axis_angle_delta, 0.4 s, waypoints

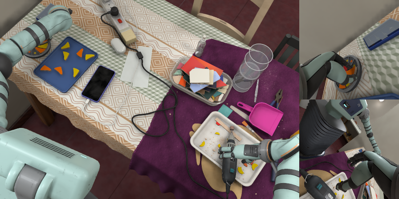R 550 -275 171, 1 12 -99, -45 89 11, 61, tips 12 3 105, 18 76 105, 3 76 105. L 534 583 26, -1 1 -100, 45 -89 -1, 8, tips 13 -25 104, 13 -56 105, 5 -36 57. Base. Camera 126 -202 1155, 38 23 -90, 63 -77 7

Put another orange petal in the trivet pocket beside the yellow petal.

right position: 0.0 0.0 -0.1; rotation: 0.07 -1.00 -0.01 0.1; gripper: 6.2; thumb: 0.0 0.0 0.0; index: -0.1 0.1 0.0; middle: 0.0 0.0 0.0
left position: -0.1 0.0 -0.2; rotation: 0.60 -0.25 -0.76 0.2; gripper: 0.0; thumb: 0.0 -0.3 -0.1; index: 0.1 0.4 -0.1; middle: 0.0 0.0 0.0
base: 0.0 0.0 0.0
